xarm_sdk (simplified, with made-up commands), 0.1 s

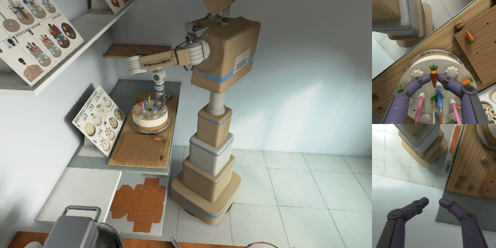R 359 -177 1110, 1 1 -100, 72 69 1, 19, tips 0 -18 146, 0 17 146. L 284 253 1012, 0 0 -100, 0 100 0, 10, tips 0 14 146, 0 -13 147. Base. Camera -592 1195 1893, 45 -64 -62, -80 -59 3
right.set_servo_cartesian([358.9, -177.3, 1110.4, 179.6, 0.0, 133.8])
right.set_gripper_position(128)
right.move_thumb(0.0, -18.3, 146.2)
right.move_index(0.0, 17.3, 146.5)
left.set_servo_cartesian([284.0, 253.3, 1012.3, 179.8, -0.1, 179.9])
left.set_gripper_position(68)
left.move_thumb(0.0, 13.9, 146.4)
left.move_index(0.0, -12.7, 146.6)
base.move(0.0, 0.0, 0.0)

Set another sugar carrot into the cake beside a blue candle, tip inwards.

right.set_servo_cartesian([358.3, -176.3, 1110.6, 179.6, 0.0, 133.8])
right.set_gripper_position(130)
right.move_thumb(0.0, -18.4, 146.1)
right.move_index(0.0, 17.3, 146.4)
left.set_servo_cartesian([284.8, 253.2, 997.6, 179.9, 0.4, 182.5])
left.set_gripper_position(0)
left.move_thumb(0.0, 11.7, 144.9)
left.move_index(0.0, -9.7, 145.6)
